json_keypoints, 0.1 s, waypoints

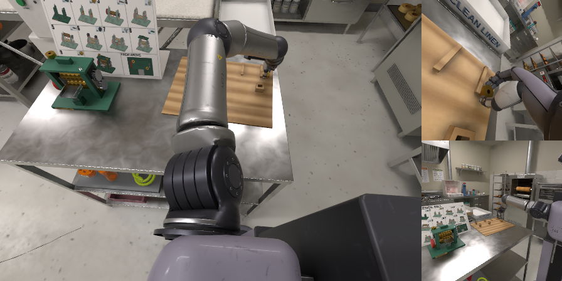R -128 -717 26, 0 0 -100, -34 -94 0, 24, tips 13 21 104, 20 57 105, 5 58 105, -9 34 55. Base. Head -86 60. Camera 54 -70 571, 4 -50 -87, -100 -7 0
{"arm": {"points": [-128.8, -716.7, 146.0, -120.8, -696.2, 26.0, -135.9, -737.5, 25.9], "thumb": [12.8, 21.0, 103.8], "index": [19.8, 56.9, 105.5], "middle": [5.4, 58.3, 105.1], "ring": [-8.7, 34.0, 54.7]}, "base": [0.0, 0.0, 0.000], "head": [-1.498, 1.048]}

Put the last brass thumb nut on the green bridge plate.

{"arm": {"points": [-129.1, -716.7, 147.2, -124.1, -703.8, 27.2, -133.3, -730.0, 27.2], "thumb": [14.7, 39.4, 98.5], "index": [18.6, 47.6, 102.7], "middle": [4.9, 49.2, 101.7], "ring": [-8.7, 34.0, 53.3]}, "base": [0.2, 0.0, 0.000]}
